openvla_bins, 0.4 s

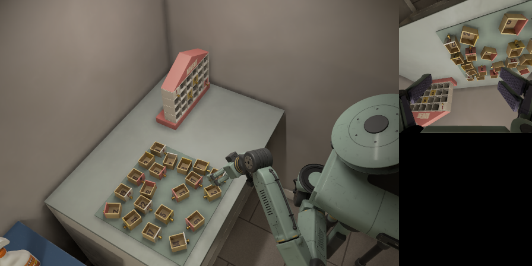R 88 138 1225, -37 22 90, -73 53 -43, 120. Base. Camera 1255, -1 -65 -76

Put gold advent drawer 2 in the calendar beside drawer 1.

128 128 128 128 128 128 255 148 71 156
